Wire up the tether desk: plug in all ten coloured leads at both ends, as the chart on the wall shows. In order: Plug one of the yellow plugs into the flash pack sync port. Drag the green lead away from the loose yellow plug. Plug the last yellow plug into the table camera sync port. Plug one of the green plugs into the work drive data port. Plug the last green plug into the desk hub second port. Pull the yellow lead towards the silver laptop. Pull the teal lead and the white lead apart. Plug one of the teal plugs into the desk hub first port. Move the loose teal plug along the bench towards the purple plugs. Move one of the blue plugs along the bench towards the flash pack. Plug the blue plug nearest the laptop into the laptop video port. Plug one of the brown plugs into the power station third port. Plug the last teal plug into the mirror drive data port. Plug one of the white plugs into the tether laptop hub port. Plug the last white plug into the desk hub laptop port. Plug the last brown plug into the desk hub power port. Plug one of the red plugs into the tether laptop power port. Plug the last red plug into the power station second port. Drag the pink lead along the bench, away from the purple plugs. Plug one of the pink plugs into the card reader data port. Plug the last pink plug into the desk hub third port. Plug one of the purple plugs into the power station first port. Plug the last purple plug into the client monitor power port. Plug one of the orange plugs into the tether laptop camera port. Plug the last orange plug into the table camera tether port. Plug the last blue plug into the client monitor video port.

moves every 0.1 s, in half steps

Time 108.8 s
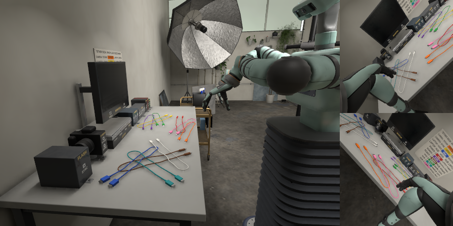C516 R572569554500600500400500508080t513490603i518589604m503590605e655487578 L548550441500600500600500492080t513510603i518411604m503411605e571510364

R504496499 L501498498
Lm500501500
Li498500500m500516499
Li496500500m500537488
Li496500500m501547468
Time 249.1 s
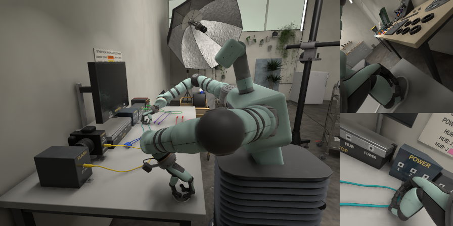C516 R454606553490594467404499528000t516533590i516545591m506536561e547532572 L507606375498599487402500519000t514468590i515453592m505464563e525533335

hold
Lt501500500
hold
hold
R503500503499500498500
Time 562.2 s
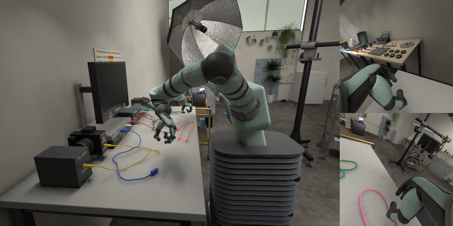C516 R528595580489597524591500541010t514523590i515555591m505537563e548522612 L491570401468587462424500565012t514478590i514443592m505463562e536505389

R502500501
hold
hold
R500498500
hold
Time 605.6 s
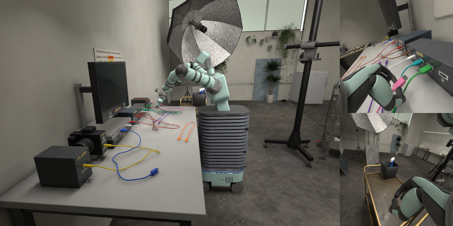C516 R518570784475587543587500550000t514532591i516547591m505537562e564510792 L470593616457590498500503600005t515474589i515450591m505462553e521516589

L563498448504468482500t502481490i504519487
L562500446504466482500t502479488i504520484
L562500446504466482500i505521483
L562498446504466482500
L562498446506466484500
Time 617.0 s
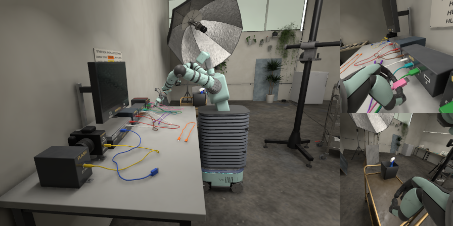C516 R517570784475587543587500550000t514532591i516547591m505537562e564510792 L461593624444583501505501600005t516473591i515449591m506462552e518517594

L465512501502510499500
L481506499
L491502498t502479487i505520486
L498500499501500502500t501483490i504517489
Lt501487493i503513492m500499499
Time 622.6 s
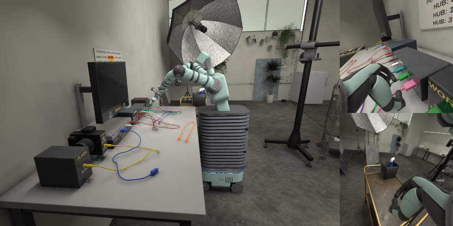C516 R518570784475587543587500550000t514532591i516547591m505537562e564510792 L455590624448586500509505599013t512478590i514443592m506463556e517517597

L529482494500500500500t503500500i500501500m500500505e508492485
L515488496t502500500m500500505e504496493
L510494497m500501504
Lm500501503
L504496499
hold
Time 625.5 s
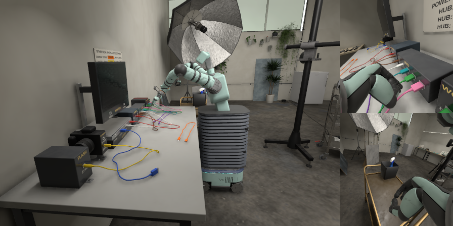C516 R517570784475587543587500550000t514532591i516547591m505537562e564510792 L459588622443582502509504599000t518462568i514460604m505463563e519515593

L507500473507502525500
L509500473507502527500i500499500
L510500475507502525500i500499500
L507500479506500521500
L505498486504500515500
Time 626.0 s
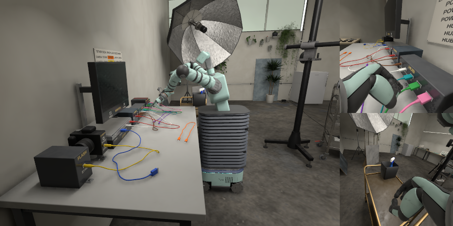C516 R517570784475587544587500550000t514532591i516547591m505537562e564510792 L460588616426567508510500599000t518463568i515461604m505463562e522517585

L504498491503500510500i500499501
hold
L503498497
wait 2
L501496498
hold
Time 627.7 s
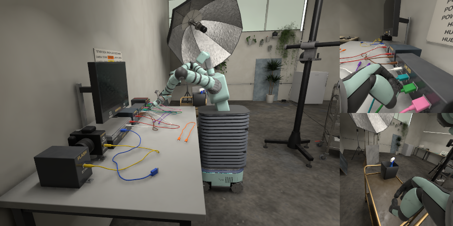C516 R517570784475586543587500550000t514532591i516547591m505537562e564510792 L452593614424564508510500599000t518463568i515460604m505463562e520521586

L488498501
L488496501
L488496501501502502500
L490500503
L500502500
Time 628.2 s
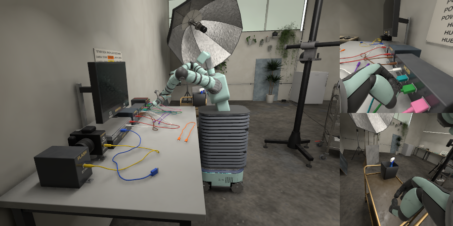C516 R518570784475586544587500550000t514532591i516547591m505537562e564510792 L452593613423564508511500599000t518463568i515460604m505463562e520522586

L507498496
L509488494
L511476495i499499500
L518476499
L528484505
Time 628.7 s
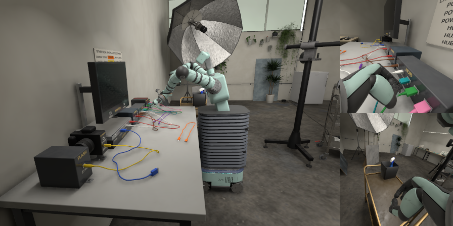C516 R517570784475586544587500550000t514532591i516547591m505537562e564510792 L455589613423564508511500599000t518463568i514460604m505463562e522519584

L529490509
L525492508
L518494505
L511494503
hold
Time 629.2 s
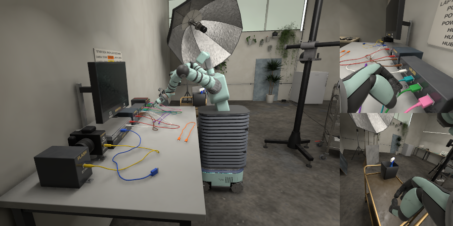C516 R517570784475587544587500550000t514532591i516547591m505537562e564510792 L460588615423564508511500599000t518463568i514460604m505463562e523517584

hold
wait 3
L495498503
L488502508
L480508510
L476514511499498498500
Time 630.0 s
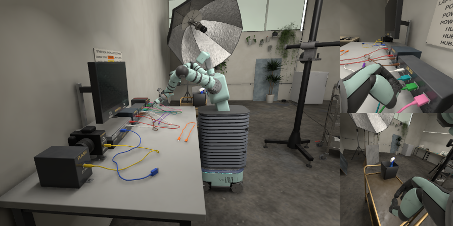C516 R517570784475587544587500550000t514532591i516547591m505537562e564510792 L456589616423564508511500599000t518463568i514460604m505463562e521518586

L483516507
L492514502
L490508501
L484498500
L482496503i499497501
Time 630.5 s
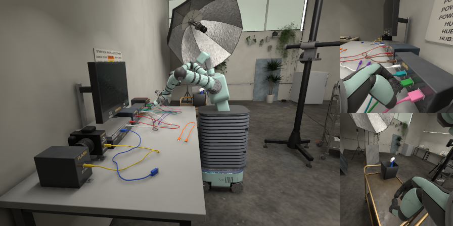C516 R518570784475586544587500550000t514532591i516547591m505537562e564510792 L453593617424565507510500600000t518463568i515462603m505463562e518521589

L478496502i499496502
L478498502
L480500503i499497501
L493500504
L503496505
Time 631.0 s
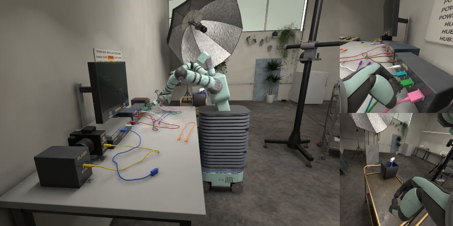C516 R518570784475586544587500550000t514532591i516547591m505537562e564510792 L453593618424565507510500600000t518463568i515460604m505463562e518522590

L508488506i500497501
L509478504i500497501
L517476495i500497501
L527482486i500502499
L528488482
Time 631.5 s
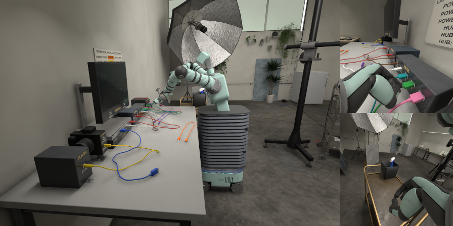C516 R517570784475586544587500550000t514532591i516547591m505537562e564510792 L456589618424564508510500599000t518463568i514457605m505463562e520518587

L523492484i500504499
L516494490i500503499
L509494494
L506496498i500499500
L504496499i500500501
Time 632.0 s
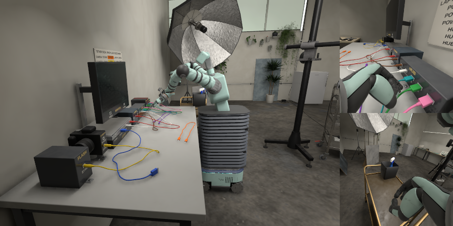C516 R517570784475587544587500550000t514532591i516547591m505537562e564510792 L460588615424564508510500599000t518463568i515461604m505463562e523517585

Li500501500
Li500500501
hold
hold
Lt500500501i499497501
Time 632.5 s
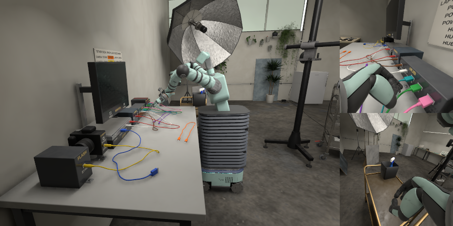C516 R517570784475587544587500550000t514532591i516547591m505537562e564510792 L460588615424564507510500599000t518463568i515460604m505463562e523517585

Lt499502514i498485503
Lt497516532i498468503
Lt496536534i499459499
Lt496544521i500466497
hold
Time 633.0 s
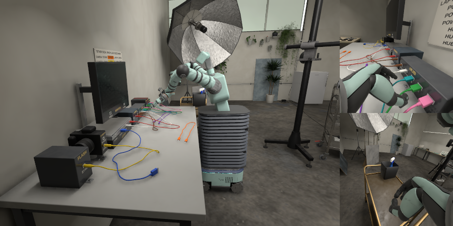C516 R517570784475587544587500550000t514532591i516547591m505537562e564510792 L460588615424564507510500599039t514493605i513419606m505463562e523517585

Lt499517498
Lt500507498
hold
Li500499500
R501498496t500497500i499503501 L506496498
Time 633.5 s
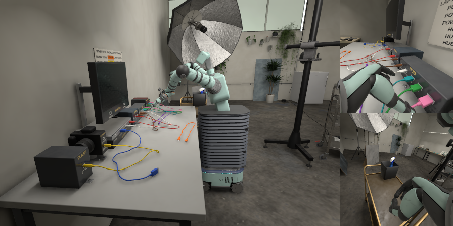C516 R517570784475587544587500550000t514532591i516547591m505537562e564510792 L460588615424564507510500599060t513510603i513411604m505463562e523517585

R499498480500492500500t500491499i499509500 L514488490501494498500
R493500460502484501500t500490501i499509500 L522480482501486496500
R491502444502476501500t500493500e468488473 L531472475500478492500
R489504435501468502500e464488468 L535466470501472489500
R486504431501464502500 L539462467501468489500
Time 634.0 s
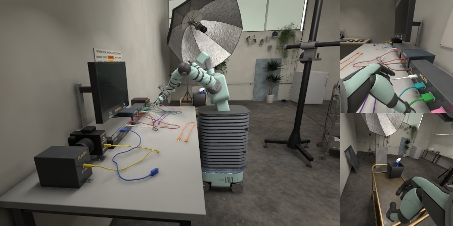C516 R514572773467586540576500565011t514522591i515556592m505537562e558508787 L466583609427569497495499600061t513511603i513411604m505463562e526512583

R486504433501464502500 L539464467501466487500
R488504433501464504500 L539466467501468487500
R486504433501464504500 L541468466503468489500
R486504433501464502500 L543472466503468489500
R486504433501464502500 L544476463503468489500
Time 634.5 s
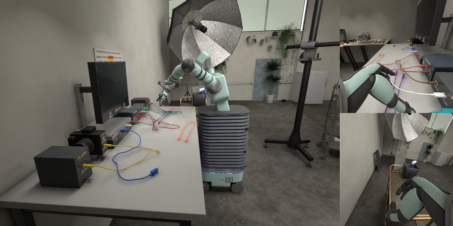C516 R509574753453584527550500587012t514522591i514556592m505537562e548507778 L477575599439576478465499594061t513511603i513411604m505463562e532506580

R486506433501464504500 L544478463503466489500
R487506435499464504500 L544482463505466488500
R487504435499464502500 L545488461506468490500
R487504435501464502500 L547490460506468490500
R487504435501462502500 L547492460506466490500
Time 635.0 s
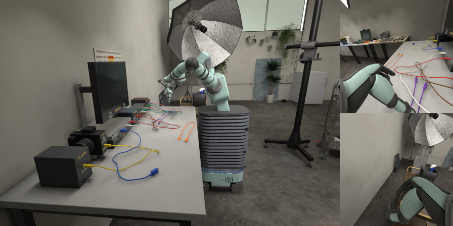C516 R504576734444582510517499599012t514522591i514556592m505537562e540506767 L490571588456583466439499579061t513511603i513411604m505463562e539504574

R487504435499464502500 L543492461506468492500
R487504435497464505500 L537494469507476494500
R485504436499464504500 L529496478505484495500
R485504436499464502500e479516477 L518496489501490498500
R485506436497464503500
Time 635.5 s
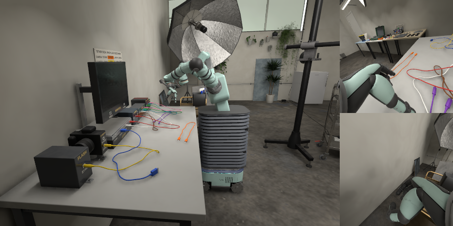C516 R500578715442581490482499598012t514522591i514556592m505537562e534508758 L499571581467587463424499565061t513511603i513411604m505463562e544505568

R483506438497464505500
R483504438499464504500e491496473
R485504438499462502500e493498475
R485504438497462503500
R483504436497464503500
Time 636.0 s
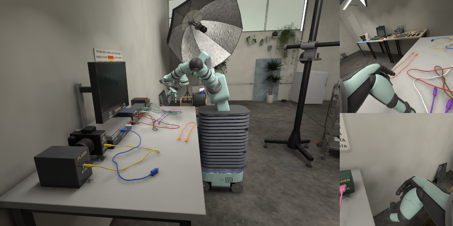C516 R495580696447579469449499586012t514522591i514556592m505537562e531509751 L499571580467587463424499565061t513511603i513411604m505463562e544505568

R483504436497464503500
R483504438497464503500
R483504438497464503500
R481504437497464503500
R481504437495464503500
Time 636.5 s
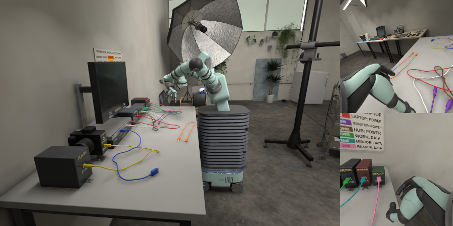C516 R490582676459578452423499564012t514522591i514556592m505537562e527515747 L499571581467587463424499565061t513511603i513411604m505463562e544505568

R481504437495462503500
R481502439496464501500
R484502448496472501500
R490502461496482501500
R495498481
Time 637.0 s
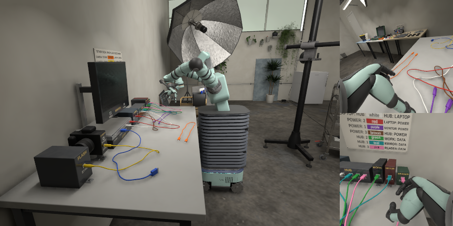C516 R485584660474576440408500540012t514522591i514556592m505537562e524522744 L498571581467587463424499565061t513511603i513411604m505463562e544505568

R499496496499498502500
L502496501
R501498504500500500500
hold
hold
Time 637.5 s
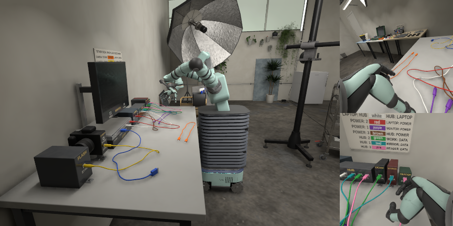C516 R485584659474576440408500539012t514522591i514556592m505537562e524522744 L498571580467587463424499565061t513511603i513411604m505463562e544505568

hold
hold
hold
R501496504 L502494501
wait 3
B500502500
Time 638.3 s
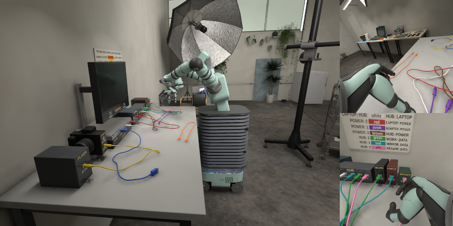C516 R485584659474576440408500539012t514522591i514556592m505537562e524522744 L498571580467587463424499565061t513511603i513411604m505463562e544505568

B498510500
B496521500
R504496493 B495531500
B494540500
L502500493 B492548500
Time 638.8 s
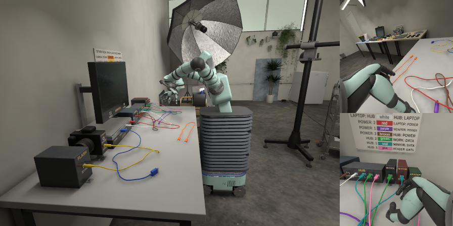C516 R486584643474576440408500539012t514522591i514556592m505537562e525522730 L500570565467587463424499565061t513511603i513411604m505463562e545505554

B491555500
B490560501
B490563501
B490564500
B489563500
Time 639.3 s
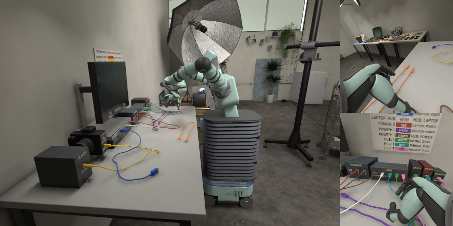C516 R488584608474576440408500539012t514522591i514556592m505537562e527522696 L502571529467587463424499565061t513511603i513411604m505463562e548505521

B490560500
B491556500
B492550501
B493542501
B494533500
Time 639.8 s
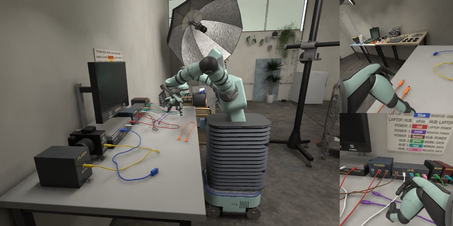C516 R490584580474576440408500539012t514522591i514556592m505537562e529522667 L504571501467587463424499565061t513511603i513411604m505463562e550505491

B496523500
B498512500
hold
hold
hold
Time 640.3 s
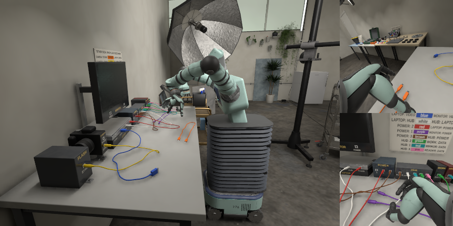C516 R491584576474576440408500539012t514522591i514556592m505537562e530522661 L505570497467587462424499565061t513511603i513411604m505463562e550505485

hold
hold
R480496495
R455500494
R433514489
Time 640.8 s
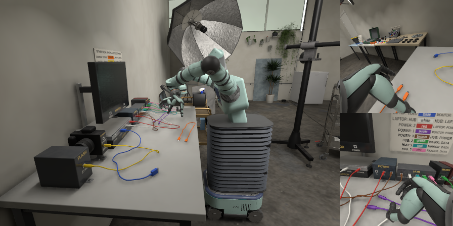C516 R484585574474576440408500539012t514522591i514556592m505537562e529524659 L505571497467587463424499565061t513511603i513411604m505463562e551505484

R422530486
R441536489
R470536496
R487524499
R494512502
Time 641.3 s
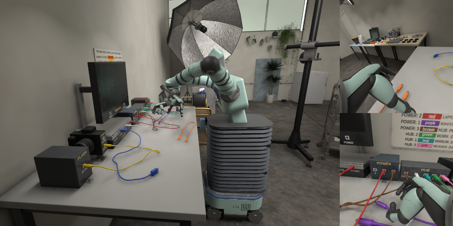C516 R472594572475576440408500539012t514522591i514556592m505537562e526534655 L505571497467587463424499565061t513511603i513411604m505463562e551505484

hold
R501500502
hold
hold
hold
R500506492500502500500
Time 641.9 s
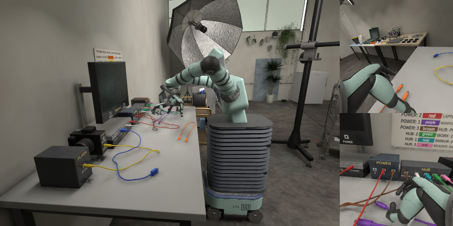C516 R471594572474576440408500539012t514522591i514556592m505537562e526535655 L505571497467587463424499565061t513511603i513411604m505463562e551505484

R495516481500504500500
R489524474500506500500
R488530470
R491526473
R492520479
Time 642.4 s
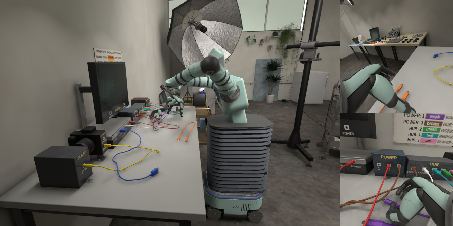C516 R468602565473576441409500542012t514522591i514556592m505537562e525541646 L505571497467587463424499565061t513511603i513411604m505463562e551505484

R497518490
R502518499
R502512501
R502504501
R502500501m501500500
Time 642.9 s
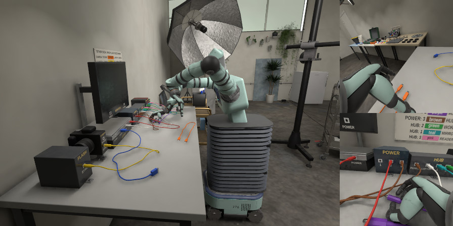C516 R467606563473576441409500542012t515522590i515556591m505537562e525545643 L505571497467587463424499565061t513511603i513411604m505463562e550505484

hold
hold
hold
hold
Ri499501500
hold
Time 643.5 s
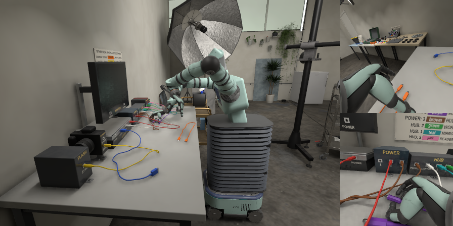C516 R467606563473576441409500542012t515522590i514556591m506537562e525545643 L505571497467587463424499565061t513511603i513411604m505463562e550505484

hold
Rt500505500i501496500
hold
hold
Ri500496500
